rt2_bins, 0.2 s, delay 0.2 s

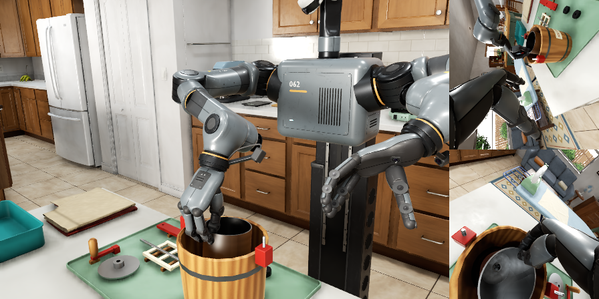R 634 34 207, -17 0 -99, 99 -4 -17, 0, tips 17 40 123, 24 53 124, 6 53 124, -14 43 56. L 584 331 320, 69 15 -71, -21 98 0, 96, tips 17 13 122, 29 -106 123, 6 -107 125, -18 -107 121. Camera 1134 516 576, -73 -63 -26, -65 76 -3

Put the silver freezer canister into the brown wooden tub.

0 128 128 124 128 127 128 255 128 128 128 128 128 128 128 128 128 128 128 128 128 128 128 128 128 128 0 128 128 128 128 128 128 128 128 128 128 128 128
